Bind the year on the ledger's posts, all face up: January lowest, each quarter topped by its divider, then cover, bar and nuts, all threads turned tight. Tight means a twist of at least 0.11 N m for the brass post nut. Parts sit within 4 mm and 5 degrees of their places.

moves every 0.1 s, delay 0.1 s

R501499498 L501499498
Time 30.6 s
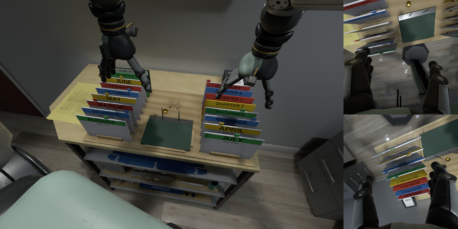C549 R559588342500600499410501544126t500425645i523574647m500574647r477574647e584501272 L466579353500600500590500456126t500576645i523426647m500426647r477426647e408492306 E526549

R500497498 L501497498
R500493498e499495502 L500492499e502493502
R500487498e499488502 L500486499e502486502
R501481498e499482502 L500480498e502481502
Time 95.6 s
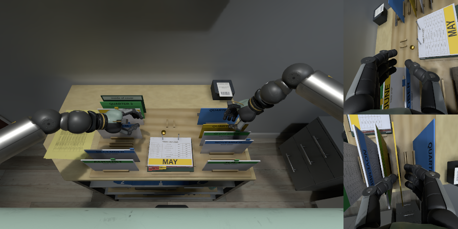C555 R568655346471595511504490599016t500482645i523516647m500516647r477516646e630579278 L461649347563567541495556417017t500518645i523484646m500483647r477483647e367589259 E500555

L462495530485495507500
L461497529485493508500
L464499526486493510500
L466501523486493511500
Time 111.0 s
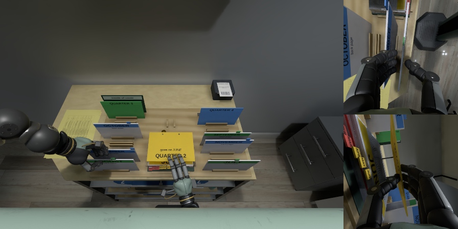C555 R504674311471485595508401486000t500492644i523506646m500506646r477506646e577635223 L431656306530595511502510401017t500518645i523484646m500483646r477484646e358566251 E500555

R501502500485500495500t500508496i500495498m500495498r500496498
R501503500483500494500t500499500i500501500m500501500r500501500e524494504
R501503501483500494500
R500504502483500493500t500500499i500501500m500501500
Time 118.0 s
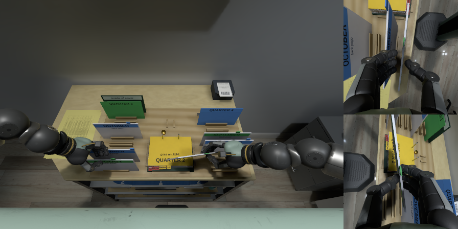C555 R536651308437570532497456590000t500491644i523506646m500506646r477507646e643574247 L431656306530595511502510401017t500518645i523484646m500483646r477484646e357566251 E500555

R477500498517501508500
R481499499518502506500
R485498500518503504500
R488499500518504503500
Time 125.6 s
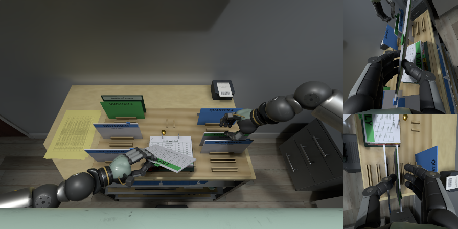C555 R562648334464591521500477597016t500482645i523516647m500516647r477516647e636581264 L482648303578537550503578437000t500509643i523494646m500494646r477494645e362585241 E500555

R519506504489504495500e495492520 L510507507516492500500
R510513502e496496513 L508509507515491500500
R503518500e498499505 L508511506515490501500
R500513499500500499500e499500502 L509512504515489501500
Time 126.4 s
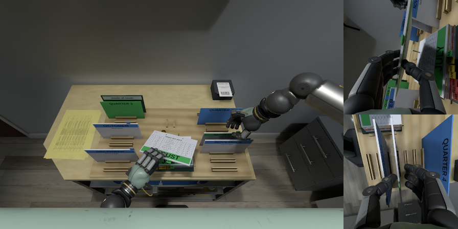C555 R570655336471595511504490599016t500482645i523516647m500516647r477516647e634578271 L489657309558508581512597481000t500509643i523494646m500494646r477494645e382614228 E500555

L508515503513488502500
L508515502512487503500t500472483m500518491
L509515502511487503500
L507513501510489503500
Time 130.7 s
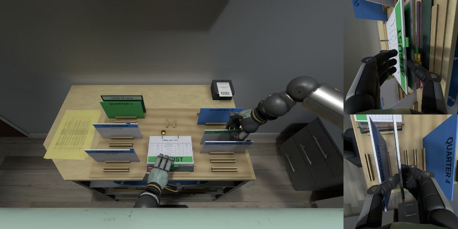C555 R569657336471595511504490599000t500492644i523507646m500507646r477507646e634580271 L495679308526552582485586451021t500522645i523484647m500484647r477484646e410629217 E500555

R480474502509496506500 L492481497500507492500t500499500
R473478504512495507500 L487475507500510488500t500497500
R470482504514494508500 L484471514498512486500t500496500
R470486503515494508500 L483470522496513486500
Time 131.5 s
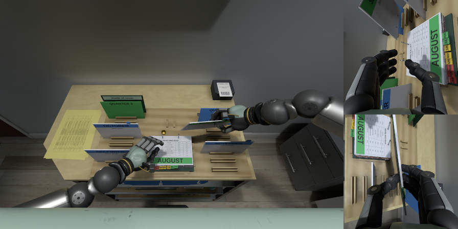C555 R547643339449578538495454588000t500492644i523507646m500507646r477507646e638578262 L484657322561546564497583444017t500519645i523484647m500484647r477484646e376608237 E500555

R472501496517496507500 L474483543486505496500
R473504494517497506500 L472486544485503498500
R473507491518498506500e496518487 L469488544485501500500
R474509490518500505500 L468492541484499502500
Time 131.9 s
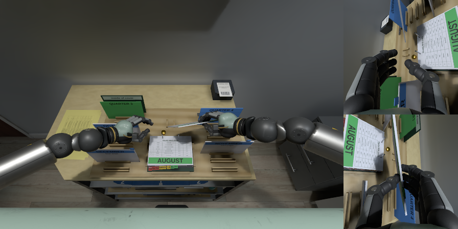C555 R535644338440561552495432573000t500492644i523507646m500507646r477507646e638583256 L473651341567554550497570428017t500518645i523484647m500484647r477484646e369595253 E500555

R475509489518501505500 L467494540484498503500
R476510486518502504500 L465495539484497505500
R478512485519503503500 L464497537484496506500
R480513484518504503500 L465499534484495508500
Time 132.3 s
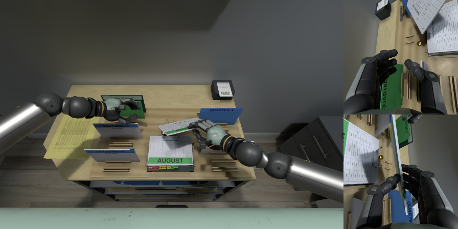C555 R524647333438541567501415553000t500492644i523507646m500507646r477507646e634595249 L458649359562568538497551414017t500518645i523484647m500484647r477484646e371591267 E500555

R480514481518506502500 L465500532485495509500
R480515479518508501500 L466501529486494511500e519484541
R481516477517509501500 L467501525486494512500
R482516476516510501500 L470501521487494513500
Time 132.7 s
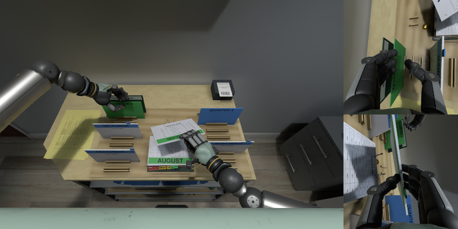C555 R515654325444520581507405529000t500492644i523507646m500507646r477507646e622612239 L442650373549583526499530405017t500518645i523484647m500484647r477484646e378586284 E500555

R483516476515511500500t500529481 L475502517488495513500e525480537
R485516476514512499500 L483502512489496511500e524478534
R486517477513512499500 L489503508491497509500e522479528
R488515480511510500500 L495510503495499506500e516490517
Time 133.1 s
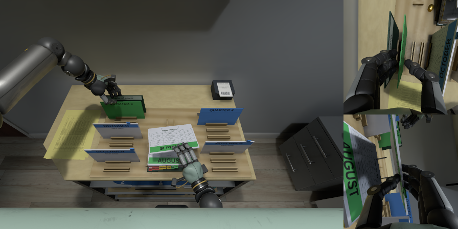C555 R508661316459502591509401506000t500492644i523507646m500507646r477507646e604626227 L432651380533594513502513401017t500518645i523484647m500484647r477484646e388577299 E500555

R491511485509508500500 L499517499e508500506
R495508491506506500500 L500513498
R498505496504505500500 L500504499
R500503498
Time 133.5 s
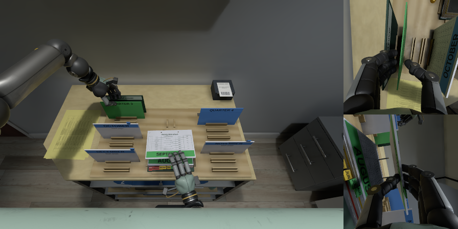C555 R505666311469491595509401493000t500492644i523507646m500507646r477507646e588632220 L431656380529595510502510401017t500518645i523484647m500484647r477484646e392575303 E500555

L502499499
hold
hold
hold
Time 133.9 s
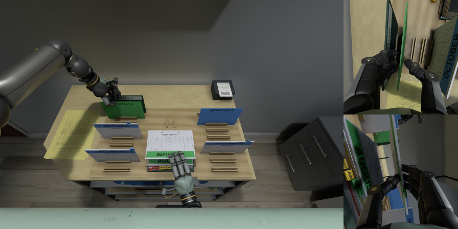C555 R505666310471490595509401492000t500492644i523507646m500507646r477507646e585633219 L431656380529595510502510401017t500518645i523484647m500484647r477484646e392575303 E500555

hold
R501499499 L501499498
R502499499 L502498498
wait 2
Rt500528482m500481490
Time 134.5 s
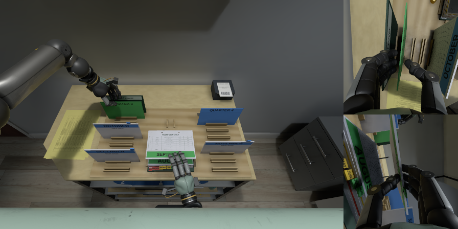C555 R505666310471490595509401492000t500492644i523507646m500507646r477507646e585632219 L431656380529595510502510401017t500518645i523484647m500484647r477484646e392575303 E500555

hold
R501501499
R501503500500500499500
R500504500500501499500
R500506500
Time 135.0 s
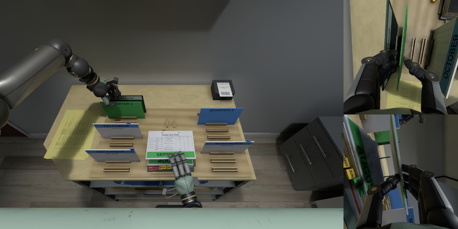C555 R505667311471491595508401492000t500492644i523507646m500507646r477507646e585633219 L431656380529595510502510401017t500518645i523484647m500484647r477484646e392575303 E500555

R501507499
R501506499
R501504499
hold
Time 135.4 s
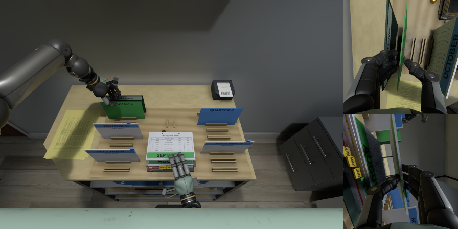C555 R505670311471491595508401492000t500492644i523507646m500507646r477507646e583633219 L431656380529595510502510401017t500518645i523484647m500484647r477484646e392575303 E500555

hold
hold
R501501500493500498500t500515492i500491496m500490496r500490496 L502512499t500497500i500504500m500504500r500503500
R501503500487500495500t500501500i500499500m500499500r500499500e517496504 L502524500t500495500i500505500m500506500r500505500
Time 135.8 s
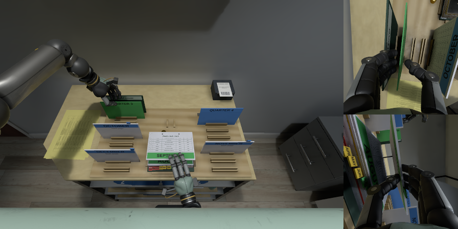C555 R505671311471492596507400494000t500492644i523507646m500507646r477507646e583633219 L431656380529595510502510401016t500518645i523484647m500484647r477484646e392575303 E500555

R501504500485499494500t500499500i500501500m500501500r500501500 L502518500t500495500i500505500
R500504501484499494500 Lt500495500i500505500m500506500r500505500
R500505501484500494500t500500499i500501499m500501499r500501499 L501499499t500495500i500505500m500506500r500505500
R500505501485500494500t500500499 Lt500495500i500506500m500506500r500505500
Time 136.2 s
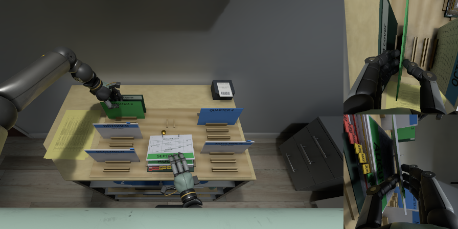C555 R505673311471517594498402518001t500490645i523509647m500509647r477509647e589631220 L432663381529595510502510401004t500512645i523490647m500490647r477489647e394578303 E500555

R499504501485500494500t500496500i500504500m500505500r500505500 Lt500495500i500505500r500505500
R500503502485500494500t500492500i500507500m500507500r500507500 Lt500499499i500501499m500502499r500501500
R500503503484500494500t500491500 Lt500487493i500506496m500508496r500505497
R499504502486500494500t500492500 L501498499t500476486i500513494m500514493r500511494
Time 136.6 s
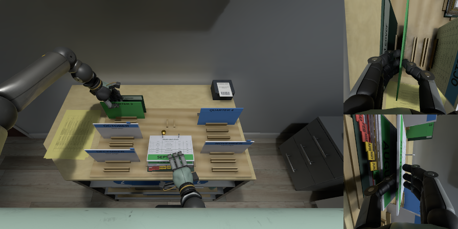C555 R505676312474541587489409540011t500484645i523514646m500514646r477513646e591631221 L432663381529595510502510401000t500510645i523493647m500493647r477493647e394578304 E500555

R499502495491500496500i500501500 L501494499t500469479i500517491m500518490r500516491
R501499488t500497500 L500488498t500470480r500515492
R501498482t500499500 L501482498m500518491
R502496480500499501500t500501500 L503477498t500471481r500515493
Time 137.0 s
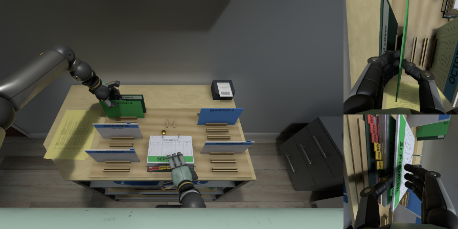C555 R505677309476552582485414550020t500478645i523516646m500516646r477516646e590631220 L432660380529595510502510401000t500508644i523494646m500494646r477494645e394577303 E500555

R508490487498497504500e523491502 L510475496504502497500
R515486496495494507500t500503500 L518477494509504493500
R525484504492492509500t500503500 L524481491513505491500
R534483508489492509500t500503500 L527485489514505490500
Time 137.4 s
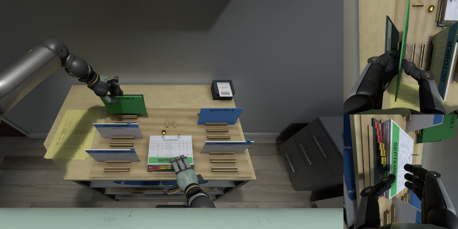C555 R508672305467554577488416553018t500479645i523516646m500516646r477516646e599627220 L437650379536592518499519402000t500508644i523494646m500494646r477494646e388576299 E500555

R539482510487493508500 L528488486515505489500
R541482513485494507500 L529490484516505489500
R541482513483496505500 L529492482516505491500
R541481512482498503500 L529495480516505491500
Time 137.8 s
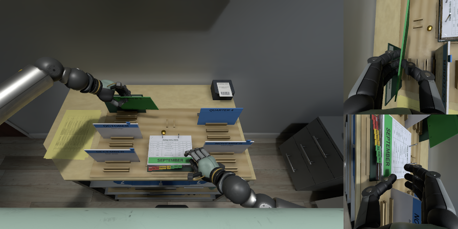C555 R524665310454564561491428569016t500482645i523516646m500516646r477516646e626608233 L449645374551579534497541409000t500508644i523494646m500494646r477494646e377581286 E500555

R540480509482499500500 L529499479517504491500e486509471
R540478508482501499500 L530501477518502492500
R539478506483503498500 L530503475518501493500
R538479506483504497500 L530504474518501494500
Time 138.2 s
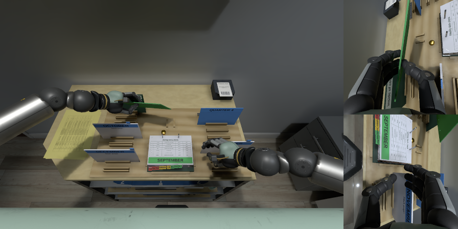C555 R542656313454578543492448585016t500482645i523516646m500516646r477516646e640583245 L463645364561562549499563422000t500508644i523494646m500494646r477494646e371585273 E500555

R537482510483505496500 L531504473519500495500
R536484515483506495500 L531504473519499496500
R535488519484507495500 L530505471519497496500
R533493522484507494500 L529505469519496496500
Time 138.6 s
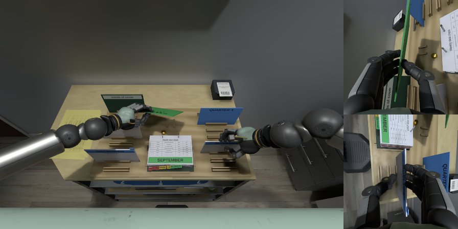C555 R559649318462589526497471596016t500482645i523516646m500516646r477516646e642574251 L476646353565542564504582442000t500508644i523494646m500494646r477494646e371594263 E500555

R525499518486506495500e489510528 L526508467518494497500
R516504513489505496500e489507526 L523511466518493498500
R508513507493503497500e493504518 L519515463518491500500
R501518501 L516517463517490501500
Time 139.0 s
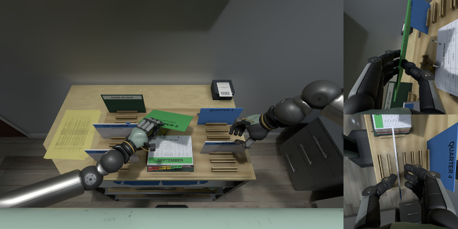C555 R569651325470595511504489599016t500482645i523516646m500516646r477516646e639576261 L487651338560521577511594466000t500508644i523494646m500494646r477494646e379609251 E500555

R499513499 L513519463517489501500
L510520464516489502500
L508521465515488503500i500516492m500519490r500516492e542526471
L507521466514487503500e545523473
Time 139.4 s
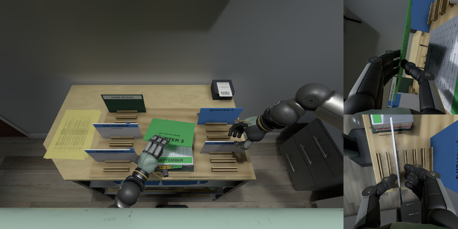C555 R569655325471595511504490599016t500482645i523516646m500516646r477516646e638578264 L492659323546502589511599492000t500508644i523494646m500494646r477494646e394624236 E500555

L507518471512489503500
L505514479509492502500
L503510487506494501500
L500506494504496501500
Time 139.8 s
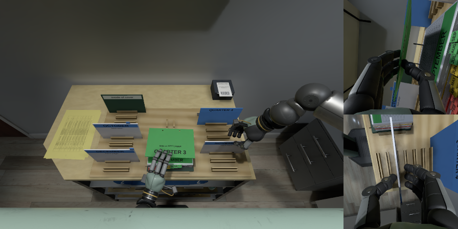C555 R569655326471595511504490599016t500482645i523516646m500516646r477516646e637578264 L495667312532488594507599510000t500508644i523494646m500494646r477494646e413632225 E500555

hold
L499500499
hold
hold
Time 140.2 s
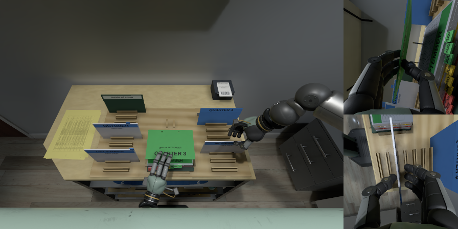C555 R569655326471595511504490599016t500482645i523516646m500516646r477516646e637578264 L495667311531487594506599512000t500508644i523494646m500494646r477494646e415633224 E500555

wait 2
R498499499 L498500500
hold
R498499499 L498500500501500500500
hold
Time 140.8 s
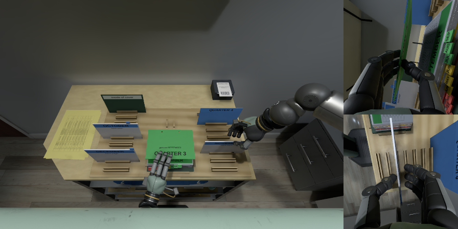C555 R569655326471595511504490599016t500482645i523516646m500516646r477516646e637578264 L495668311531487594506599512000t500508644i523494646m500494646r477494646e415633224 E500555

L499499499
hold
L499501499499500499500
L499504498498500499500
L499506498498499499500
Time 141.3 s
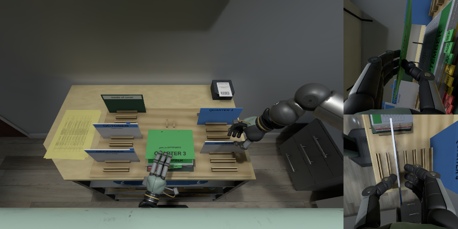C555 R569655326471595511504490599016t500482645i523516646m500516646r477516646e637578264 L495668312531487594507599512000t500508644i523494646m500494646r477494646e415633224 E500555

L500507499
L500507499
L499508499
L498507499
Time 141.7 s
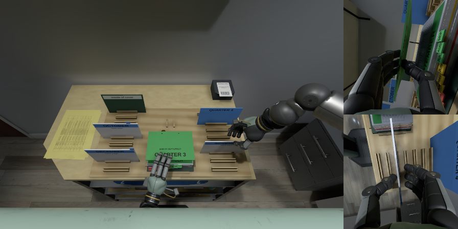C555 R569655326471595511504490599016t500482645i523516646m500516646r477516646e637578264 L495671311530488595507599510000t500508644i523494646m500494646r477494646e417633223 E500555

L499503499
hold
hold
L499500500493500502500t500478487i500512494m500515492r500512494
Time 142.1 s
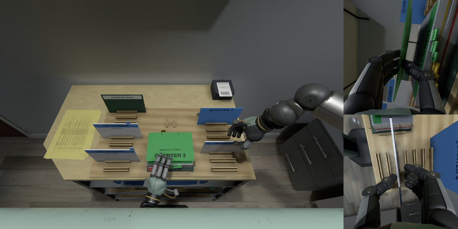C555 R569655326471595511504490599016t500482645i523516646m500516646r477516646e637578264 L495673311530488595507599510000t500508644i523494646m500494646r477494646e419634223 E500555

L499501501487500505500t500492497i500504499m500505498r500504499
L499501501484501506500t500501500i500499500m500499500r500499500
L500501500484501506500
L500501501484500506500t500500499r500499499
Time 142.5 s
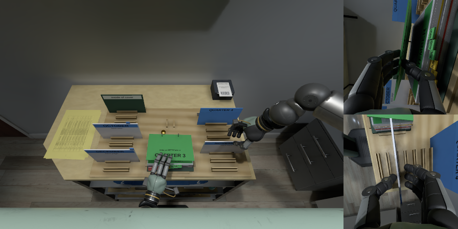C555 R569655326471595511504490599016t500482645i523516646m500516646r477516646e637578264 L495674312530509595500600491000t500510644i523492647m500493647r477492646e410631223 E500555

L500501502484500506500t500500499i500500499m500499499e489496506
L500501502483500506500t500502499i500498499m500497499r500497500
L501502503483500506500t500507500i500492500m500491500r500493501
L501503503484501506500t500509501i500490501r500493501
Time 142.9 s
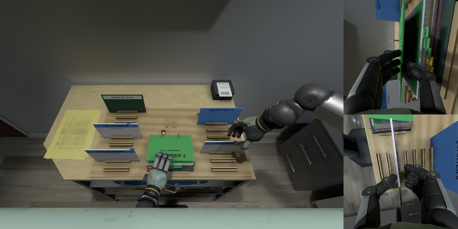C555 R569655326471595511504490599016t500482645i523516646m500516646r477516646e637578264 L495676313529532590492595469002t500511644i523492646m500492646r477491646e407630225 E500555

L500502502485501505500t500509501i500494501
L499501495491500503500t500507500m500498500r500497500
L499499488t500505500
L499498482
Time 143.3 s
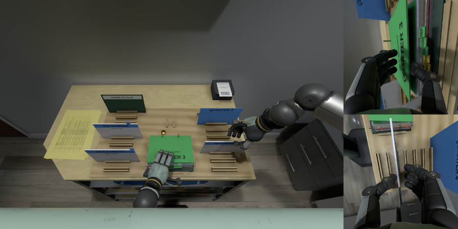C555 R569656325471595511504490599016t500482645i523516646m500516646r477516646e637578263 L496677312526551582485586451019t500521644i523484647m500484646r477485646e407630225 E500555

L498496480500501500500t500501501
L494488487498504496500t500500501
L488481497496507492500t500497500
L480475508494509490500t500496500e445471527
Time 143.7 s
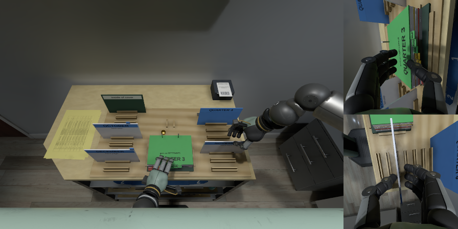C555 R569655326471595511504490599016t500482645i523516646m500516646r477516646e637578264 L495675306529552580485586450021t500523645i523484647m500484646r477484646e403628223 E500555

L475471515491511489500t500496500
L471469521488510490500
L470470524486508492500
L468472528484505495500
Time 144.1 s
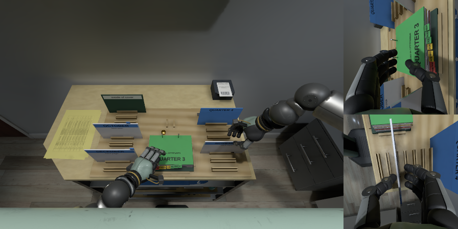C555 R569655326471595511504490599016t500482645i523516646m500516646r477516646e638578264 L486663312548556568490580441017t500519645i523484647m500484646r477484646e379611237 E500555

L466475531483502498500
L462480533482499500500
L460485534481497502500
L458490533481496504500
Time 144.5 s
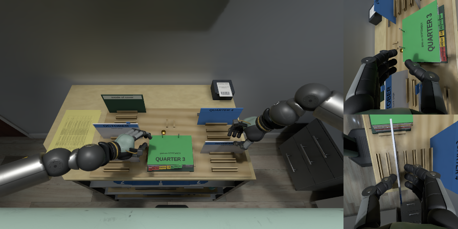C555 R569655325471595511504490599016t500482645i523516646m500516646r477516646e638578263 L471653325552568552491564424017t500518645i523484647m500484646r477484646e365588253 E500555

L457492531481495505500
L457494529481494505500
L457495526482494505500
L456496524483494506500
